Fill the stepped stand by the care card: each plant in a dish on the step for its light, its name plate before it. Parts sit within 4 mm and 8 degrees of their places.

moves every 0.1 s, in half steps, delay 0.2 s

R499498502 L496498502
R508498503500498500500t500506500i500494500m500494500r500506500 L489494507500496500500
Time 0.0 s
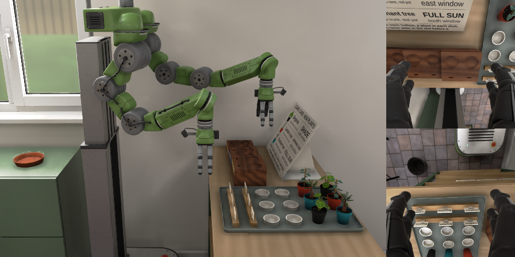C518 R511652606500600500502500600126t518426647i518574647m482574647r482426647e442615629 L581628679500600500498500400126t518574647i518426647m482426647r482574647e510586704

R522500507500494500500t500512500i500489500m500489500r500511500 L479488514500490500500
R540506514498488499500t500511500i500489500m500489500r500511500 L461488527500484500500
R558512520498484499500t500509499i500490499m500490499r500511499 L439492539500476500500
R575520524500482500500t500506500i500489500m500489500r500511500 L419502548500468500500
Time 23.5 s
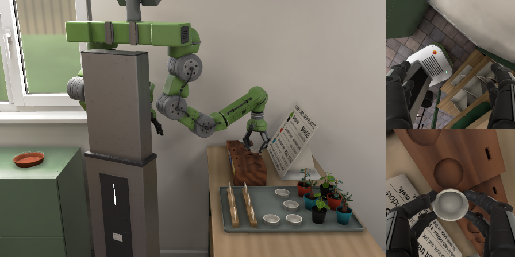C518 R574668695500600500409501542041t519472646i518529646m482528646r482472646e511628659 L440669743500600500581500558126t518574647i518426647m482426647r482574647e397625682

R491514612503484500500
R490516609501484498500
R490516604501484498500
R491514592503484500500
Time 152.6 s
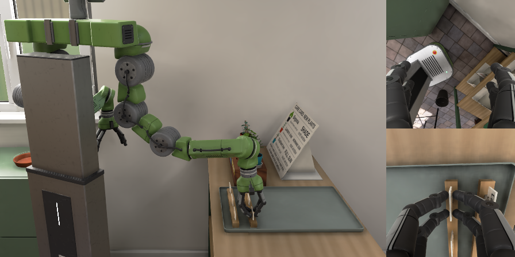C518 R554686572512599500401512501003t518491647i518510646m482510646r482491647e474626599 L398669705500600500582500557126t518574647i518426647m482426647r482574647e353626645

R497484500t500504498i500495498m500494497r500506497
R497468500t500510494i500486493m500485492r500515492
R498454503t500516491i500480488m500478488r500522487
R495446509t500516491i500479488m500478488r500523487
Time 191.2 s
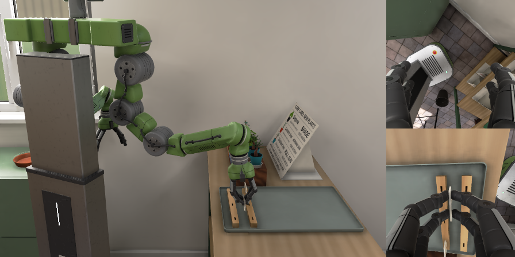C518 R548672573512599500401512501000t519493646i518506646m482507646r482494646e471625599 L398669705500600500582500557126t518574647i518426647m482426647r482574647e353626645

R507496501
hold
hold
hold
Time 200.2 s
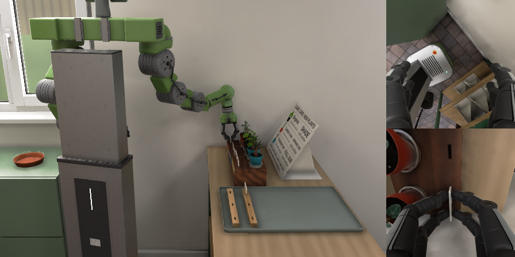C518 R551681762512599500401512501004t519490645i518509646m482510646r482491646e499612699 L398669735500600500571500570126t518574647i518426647m482426647r482574647e365627668

R491442495501500498500t500499501i500503501r500497501
R487428490501500498500t500499501r500498500
R487422477502500497500
R488422460502500497500t500499501m500501501r500499500
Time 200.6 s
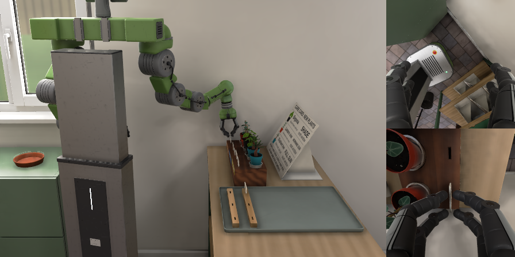C518 R550670762513599501401513502008t519488646i518512646m482512646r482488647e497612698 L398669735500600500571500570126t518574647i518426647m482426647r482574647e365627668

R493426438i500501500
R498432422501500498500t500499500
R501440409501500498500
R502446400
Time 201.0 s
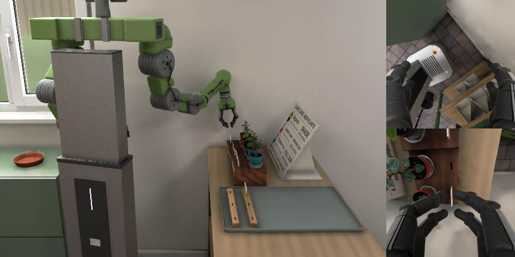C518 R548655751515599504401515502010t519487647i518513647m482513647r482487647e494614689 L398669735500600500571500570126t518574647i518426647m482426647r482574647e365627668

R506450395498502499500
R507456394
R509460392
R509464392497500500500
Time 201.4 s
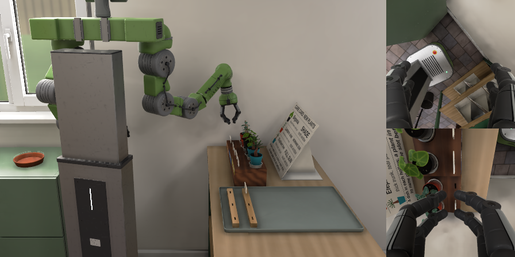C518 R549645730517598505401517503011t519486646i518513647m482513647r482487647e490614676 L398669735500600500571500570126t518574647i518426647m482426647r482574647e365627668

R510466391496500499500e476474446 Le500502500
R511468389
R509470388
R509476388
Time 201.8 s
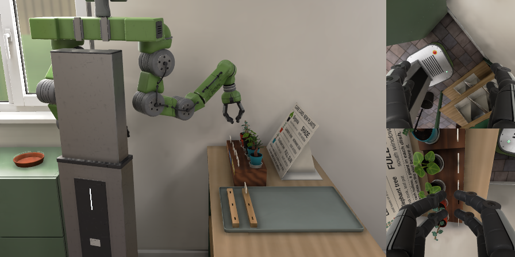C518 R551637708518598504402517502011t519486646i518513647m482513647r482487647e485610664 L398669735500600500571500570126t518574647i518426647m482426647r482574647e365627668

R509478388496500499500
R511482386e483494466
R509486385496500499500e485500470
R509492385e487500474
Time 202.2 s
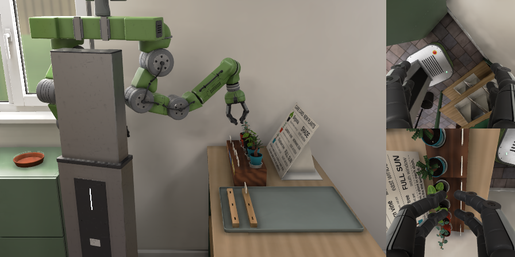C518 R553633685518598504402518502011t519486646i518513647m482513647r482487647e480608656 L398669735500600500571500570126t518574647i518426647m482426647r482574647e365627668

R508498384494500501500e490504477
R506506385 Le498494499
R506516385
R504524388496500502500
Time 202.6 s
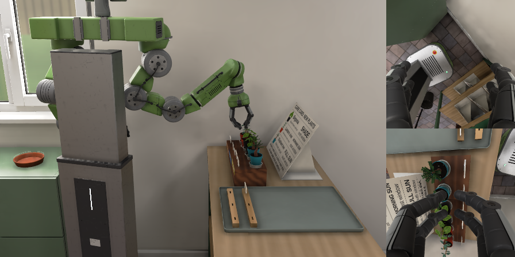C518 R555632665518598502402518501011t519486646i518513647m482513647r482487647e478609652 L398669735500600500571500570126t518574647i518426647m482426647r482574647e365627668

R500538393
R500550400
R498566412496502502500
R497576423
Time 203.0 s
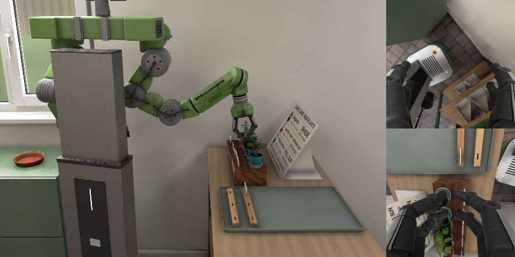C518 R555640640517599501401517501011t519486646i518513647m482513647r482487647e477613647 L398669735500600500571500570126t518574647i518426647m482426647r482574647e365626668

R495588438498500503500
R494594452498500503500
R494594469499500504500
R494584482500500503500
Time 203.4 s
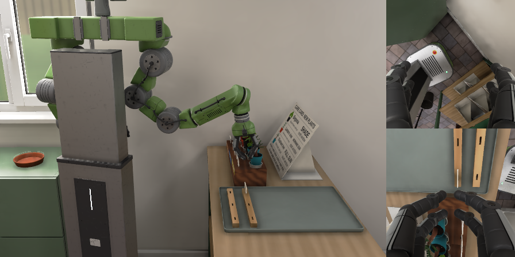C518 R555657627514599500401514501011t519486646i518514647m482513647r482487647e476621645 L398669735500600500571500570126t518574647i518426647m482426647r482574647e365626668

R496568492
R497554498500500500500
R497536500
R497520500
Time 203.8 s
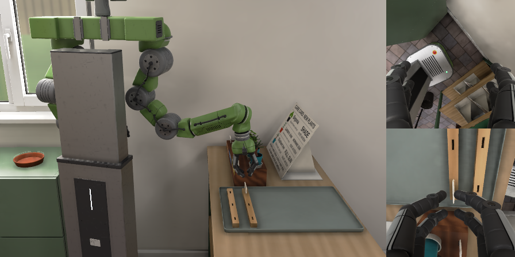C518 R554671625513599500401513501011t519486646i518514647m482513647r482487647e474625645 L398669735500600500571500570126t518574647i518426647m482426647r482574647e365626668

R500508500
hold
hold
hold
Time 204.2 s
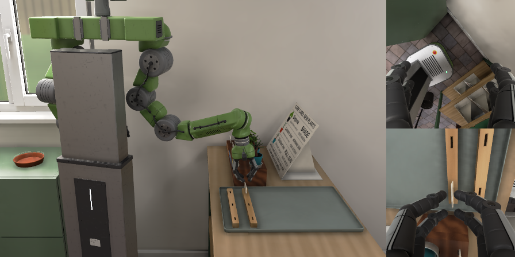C518 R554675625513599500401513501011t519486646i518514647m482513647r482487647e474627646 L398669735500600500571500570126t518574647i518426647m482426647r482574647e365626668

hold
hold
R497500500
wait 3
R500512500t500499500i500501500m500501500r500499500
R502528501499500502500
R502538501
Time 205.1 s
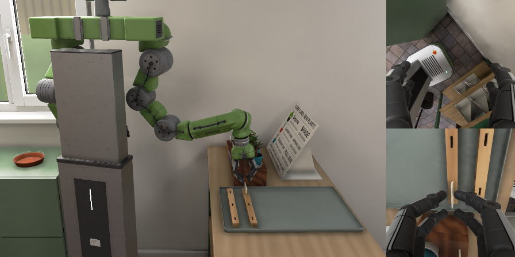C518 R554676625513599500401513501012t519486646i518514647m482514647r482487647e473628646 L398669735500600500571500570126t518574647i518426647m482426647r482574647e365626668

R500540500r500499500
R498530499
R498518499
hold
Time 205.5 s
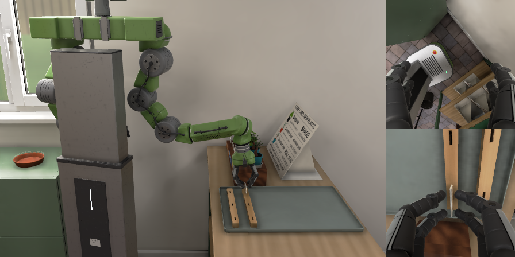C518 R554684625512599500401512501013t519485646i518514647m482514647r482486647e473630646 L398669735500600500571500570126t518574647i518426647m482426647r482574647e365626668

R497502500
hold
hold
R498502499t500502500i500497500m500496500r500503500
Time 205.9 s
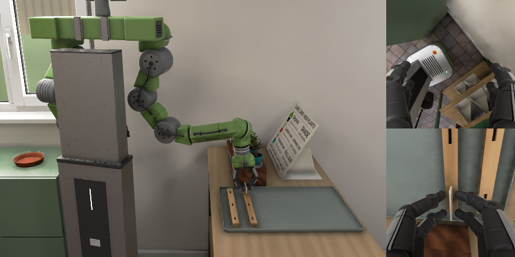C518 R554685625512599500401512501013t519485646i518514647m482514647r482485647e473630646 L398669735500600500571500570126t518574647i518426647m482426647r482574647e365626668

Rt500505500i500495500m500494500r500505500
Ri500495500r500505500
Rt500505500i500495500m500494499r500505500
Rt500505500i500495500m500494499r500505500
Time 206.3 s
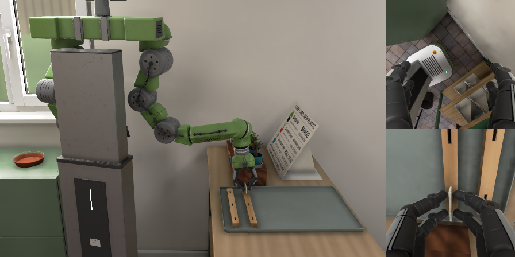C518 R554686625512599500401512501005t519489646i518511647m482510647r482489647e473630646 L398669735500600500571500570126t518574647i518426647m482426647r482574647e365626668

R499498502i500495500r500506500
R499486502t500502499i500495498m500495498r500505498
R498470499t500508496i500487493m500487493r500513493
R498452499t500513492i500479488m500478488r500521488
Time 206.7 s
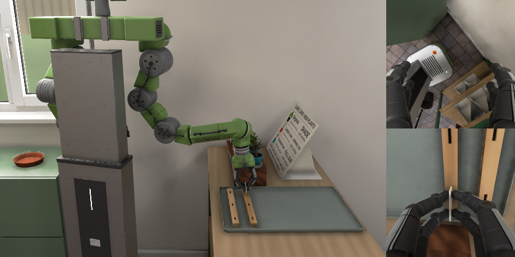C518 R554685625512599500401512501000t519492647i518508648m482508647r482492648e473630646 L398669735500600500571500570126t518574647i518426647m482426647r482574647e365626668

R498440499t500515492i500479488m500477487r500523487
R500422500r500522488
R499406502
R498396509
